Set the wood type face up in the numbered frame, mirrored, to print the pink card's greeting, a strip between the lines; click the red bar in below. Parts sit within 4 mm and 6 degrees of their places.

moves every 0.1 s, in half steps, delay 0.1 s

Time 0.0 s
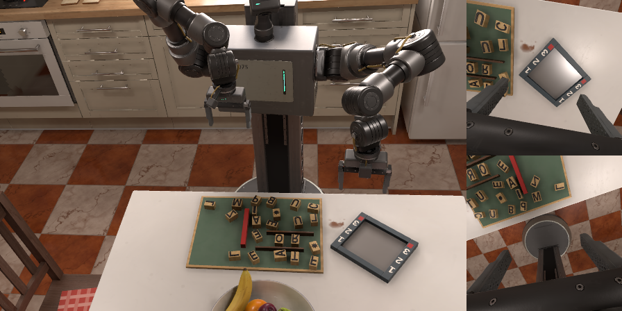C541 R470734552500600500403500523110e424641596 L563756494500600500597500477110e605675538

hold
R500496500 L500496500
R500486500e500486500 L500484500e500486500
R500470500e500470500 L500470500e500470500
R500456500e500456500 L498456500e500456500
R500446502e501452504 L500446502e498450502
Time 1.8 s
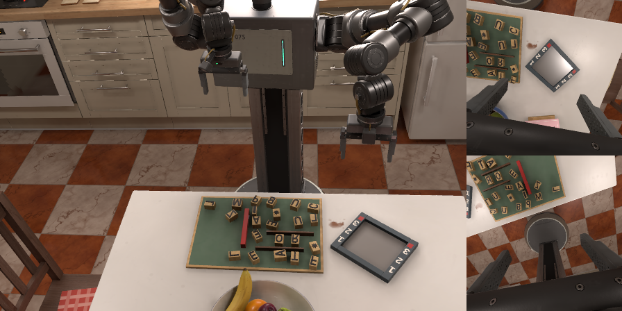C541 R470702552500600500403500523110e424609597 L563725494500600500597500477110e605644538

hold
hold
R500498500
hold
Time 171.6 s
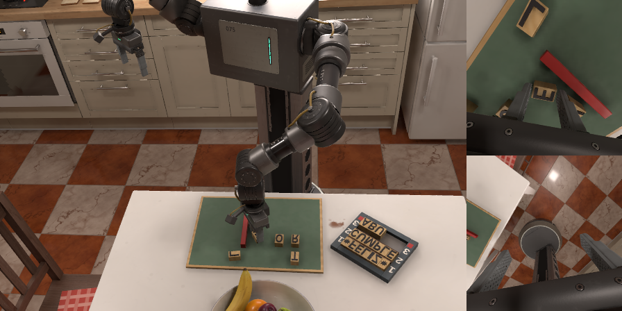C541 R396702598500600500435500576110e374625658 L484804497501600501462500593041e534699502

hold
hold
L500500500
L500500500500500500490
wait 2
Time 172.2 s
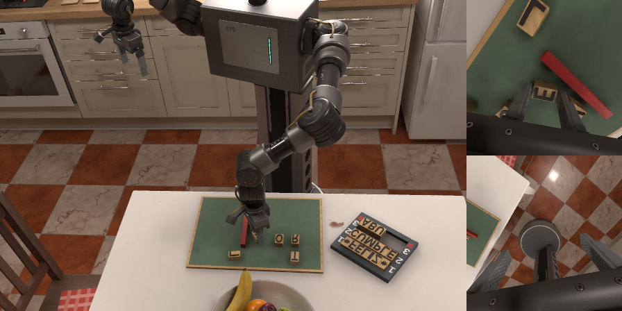C541 R396702598500600500435500576110e374625658 L484804497500600500462500592036e534699502

L500500500
hold
L500500500500500500493
L500494500500500500504
L500486500
L500474500
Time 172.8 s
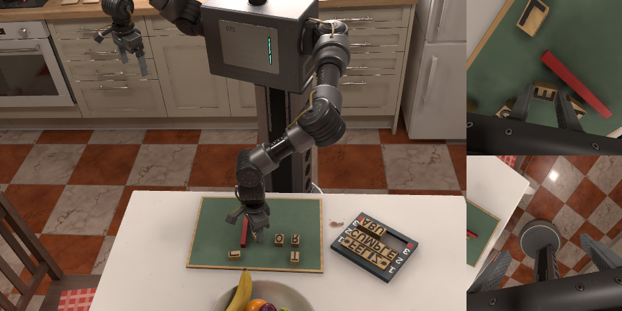C541 R396702598500600500435500576110e374625658 L484802497500600500462500593035e534698502

L500466500
L504464501500498500500
L512466500500494500500
L528472498500484500500
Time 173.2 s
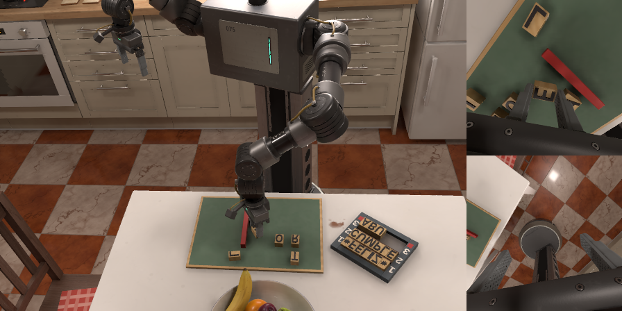C541 R396702598500600500435500576110e374625658 L485796497500600500460500592035e536694501

L550480495500472500500
L578486493500458500500
L602490489500444500500
L620492489500432500500
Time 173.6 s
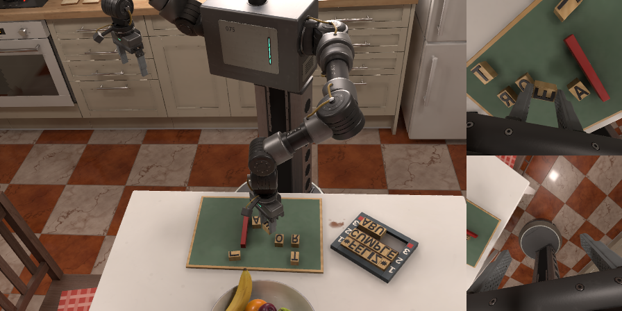C541 R396702598500600500435500576110e374625658 L499792495500600500437500578035e551692499

L636494488500424500500e632496505
L642496487502420500500e636496517
L642498487502420500500e633498525
L640502488500420500500
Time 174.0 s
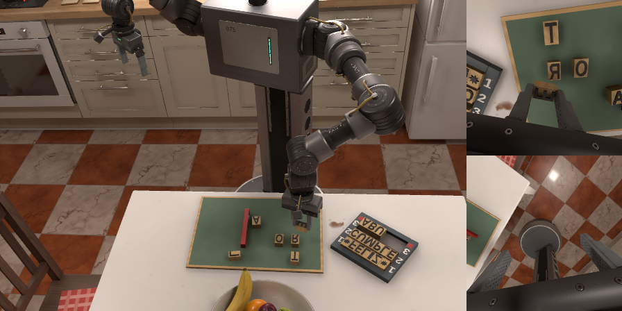C541 R396702598500600500435500576110e374625658 L526791493500600500406500534035e578692502

L642504487500420498500
L642504487500420498500
L644508487500420498500
L638510488500422500500
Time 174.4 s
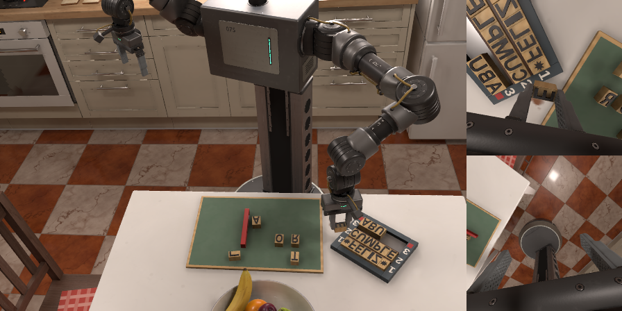C541 R396702598500600500435500576110e374625658 L555792490500600500402500478035e603693512

L630512489500428500500
L614512489500436500500
L594514490500448498500
L566514492500462498500
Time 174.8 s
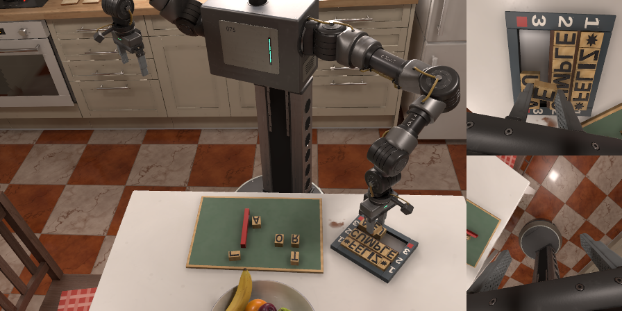C541 R396702598500600500435500576110e374625658 L578795488500600500422500437035e617695523

L540512496500476500500
L518508499500488500500
L508504501
L502500500
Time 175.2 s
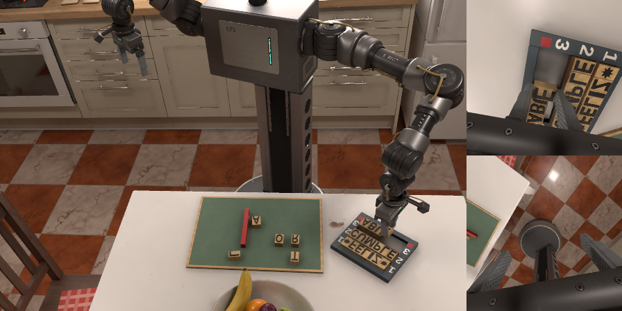C541 R396702598500600500435500576110e374625658 L584797487500600500430500429035e619696525

hold
hold
L500512498
L502524498500502500500e491500491
L502530500
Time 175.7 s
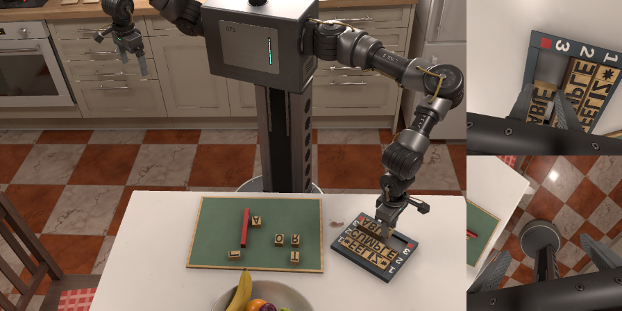C541 R396702598500600500435500576110e374625658 L584799487500600501430501429035e618696524

L498526500
L499522504
L499514504
L499508504
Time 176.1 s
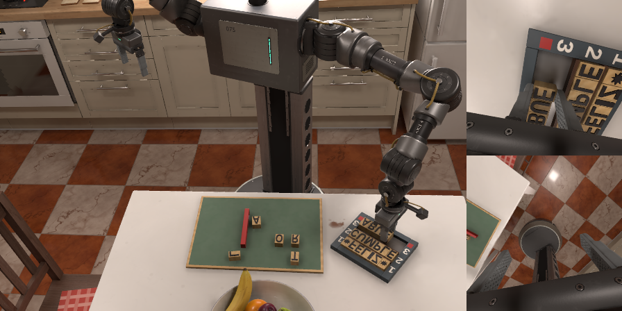C541 R396702598500600500435500576110e374625658 L584804487500600501429501429035e617697523

L498506502
hold
hold
L500500502500500500510
L500500502500500500506
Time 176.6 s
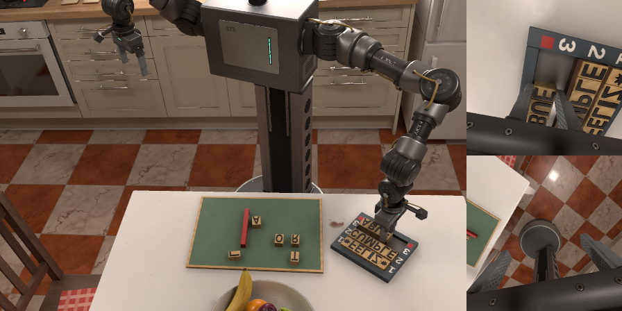C541 R396702598500600500435500576110e374625658 L584804488500600500429500429035e617698523

hold
L500500500
L500498500
L500488500
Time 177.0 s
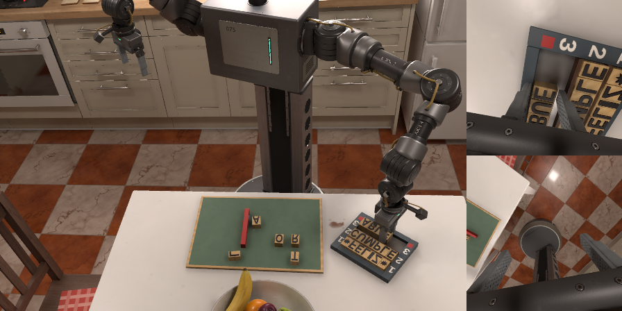C541 R396702598500600500435500576110e374625658 L584804488500600500429500429041e617698523

L498474500
L492468499500496500500
L484470498500490500500
L463478497500480500500
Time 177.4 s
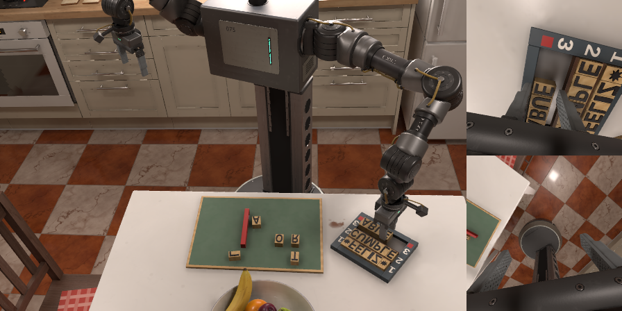C541 R396702598500600500435500576110e374625658 L583800488500600500431500428041e618696524

L443484494500468500500
L418488494500454500500
L398490493500442500500
L382490493500432500500e419500443
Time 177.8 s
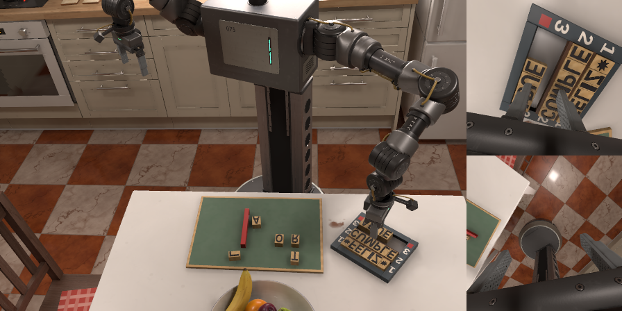C541 R396702598500600500435500576110e374625658 L570796487500600500451500413041e610696517

L372490493500426500500
L369490491500424500500
L369494491500424500500
L367496491500424500500
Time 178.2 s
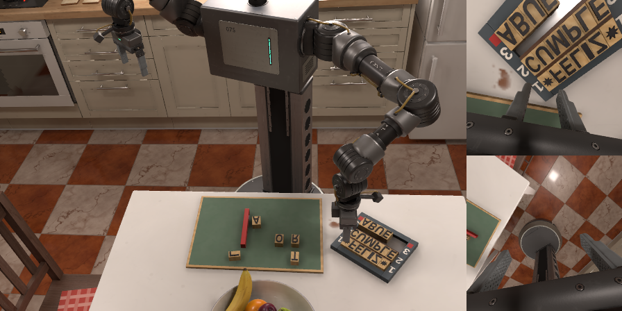C541 R396702598500600500435500576110e374625658 L545795485500600500499500400041e591697506

L369498491500424500500
L369498491500424500500
L371500491500426500500e384512481
L369502491500424500500e377514488
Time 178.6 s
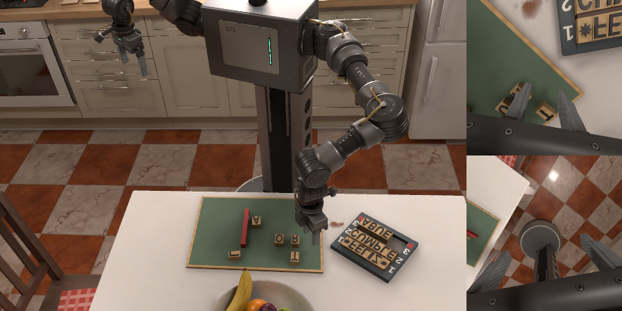C541 R396702598500600500435500576110e374625658 L518794483501600500550500413041e567701501

L369504491500424500500e374516496
L370506493498426500500
L369506491498426500500
L377508492498430502500
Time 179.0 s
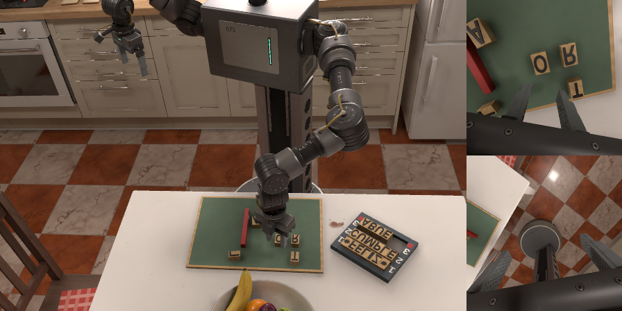C541 R396702598500600500435500576110e374625658 L492795482501600500586499450041e541705501

L388508492500434502500
L408508493498446500500
L428508494498458500500
L453510497498472500500
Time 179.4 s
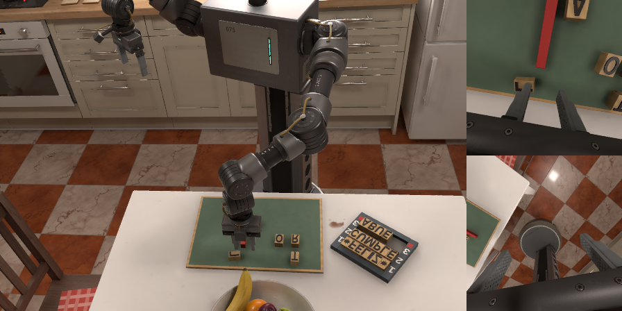C541 R396702598500600500435500576110e374625658 L471797480500600501599500490041e518709508

L473508498500484500500
L490506497498494500500
L497502496498498500500
hold
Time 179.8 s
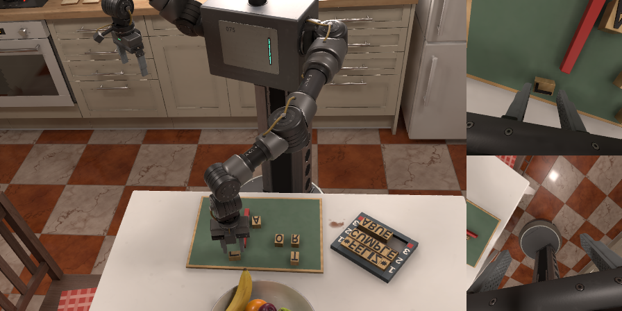C541 R396702598500600500435500576110e374625658 L466798480500600500600500501041e513710511

hold
hold
L500512500
L502526500
L502530502
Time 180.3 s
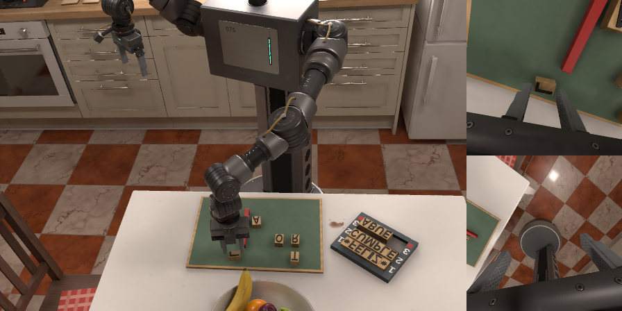C541 R396702598500600500435500576110e374625658 L466800480500600500600500501041e512711512

L500522500
hold
hold
hold
